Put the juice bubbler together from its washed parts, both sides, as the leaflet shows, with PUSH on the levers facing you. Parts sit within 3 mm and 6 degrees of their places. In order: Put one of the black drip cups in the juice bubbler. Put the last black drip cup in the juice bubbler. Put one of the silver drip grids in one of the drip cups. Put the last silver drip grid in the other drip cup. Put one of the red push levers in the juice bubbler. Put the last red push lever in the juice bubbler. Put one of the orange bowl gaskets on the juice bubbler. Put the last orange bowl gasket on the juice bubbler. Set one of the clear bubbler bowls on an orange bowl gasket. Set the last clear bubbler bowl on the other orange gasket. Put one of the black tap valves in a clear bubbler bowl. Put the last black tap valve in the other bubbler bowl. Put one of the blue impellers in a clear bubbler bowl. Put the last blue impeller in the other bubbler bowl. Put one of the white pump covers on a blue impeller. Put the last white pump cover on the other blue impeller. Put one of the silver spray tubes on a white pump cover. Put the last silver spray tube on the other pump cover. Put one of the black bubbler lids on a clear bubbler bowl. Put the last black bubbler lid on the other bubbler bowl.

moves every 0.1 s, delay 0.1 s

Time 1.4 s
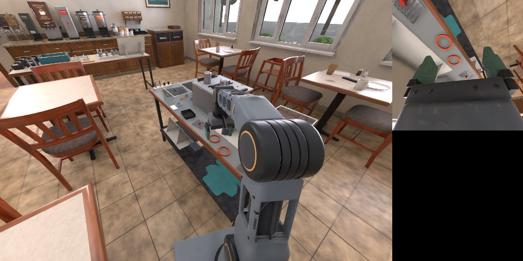C539 R525608375500600499402500478094e532542292 E487539

hold
R500498500
R500494500e500494500
R500488500e500487500
R500483500e500481500
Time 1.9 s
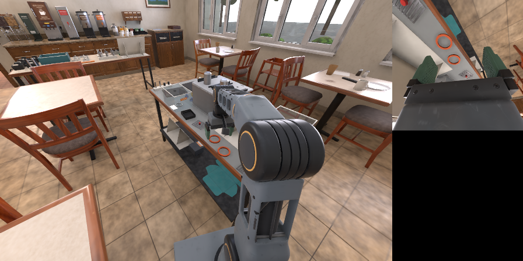C539 R525608375500600499402500478094e532542292 E487539

R500478500e500479500
R500473500e500478499
R500474500e500479499
R500478500e500480500
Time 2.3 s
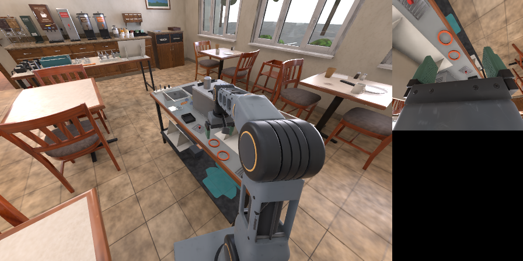C539 R525606375500600499402500478094e532542292 E487539

R500481500e500480500
R500480500e500480500
R500481500e500480500
R500480500e500480500
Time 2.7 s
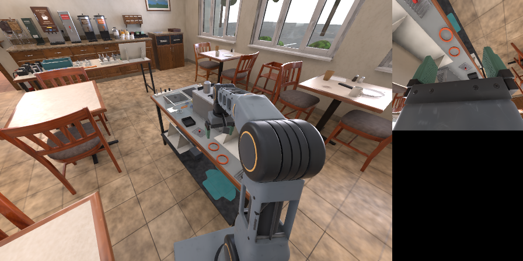C539 R525606375500600499402500478094e532542292 E487539

R500480500e500480500
R500480500e500480500
R500481500e500480500
R500480500e500480500
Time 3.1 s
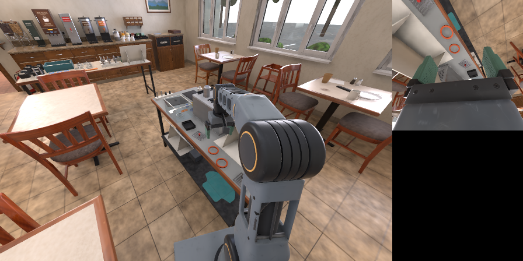C539 R525606375500600499402500478094e532542292 E487539

R500480500e500480500
R500480500e500480500
R500481500e500480500
R500481500e500480501
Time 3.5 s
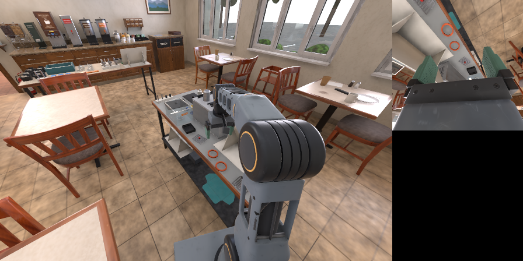C539 R525606375500600499402500478094e532542292 E487539

R500484500e500480501
R501489500e500483501
hold
R500499500
